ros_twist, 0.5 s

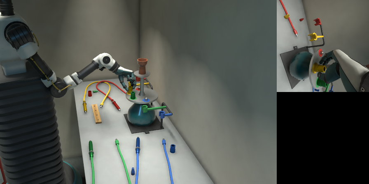R 544 -309 224, 9 -53 -84, 98 18 0, 26, tips 14 25 124, 25 66 126, 6 66 126, -10 42 56, -22 41 52. Base. Camera -152 -1603 922, 45 77 -44, 87 -50 1

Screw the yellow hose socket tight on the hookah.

twist: {linear: {x: -0.005, y: -0.003, z: 0.000}, angular: {x: 0.00, y: 0.00, z: 1.51}}
gripper: {position: 0.027}
thumb: {thumb_x: 0.002, thumb_y: 0.002, thumb_z: 0.000}
index: {index_x: -0.002, index_y: 0.002, index_z: 0.000}
middle: {middle_x: 0.000, middle_y: 0.000, middle_z: 0.000}
ring: {ring_x: 0.001, ring_y: -0.005, ring_z: 0.016}
little: {little_x: 0.002, little_y: -0.002, little_z: 0.010}
cmd_vel: {linear: {x: 0.000, y: 0.000}, angular: {z: 0.000}}
